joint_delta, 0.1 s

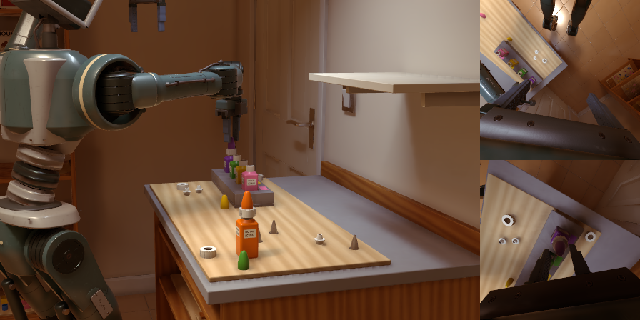R joints 93 15 -90 54 -88 92 -56, 601 -112 1021, 0 1 -100, 100 9 1, 36. L joints 156 5 -130 62 -23 104 -139, 412 60 1359, 0 0 -100, 0 100 0, 110. Torso joints 425. Base. Camera -931 -1433 1320, 75 63 -18, 64 -77 0

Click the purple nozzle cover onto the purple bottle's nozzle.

R516497506492507517496500
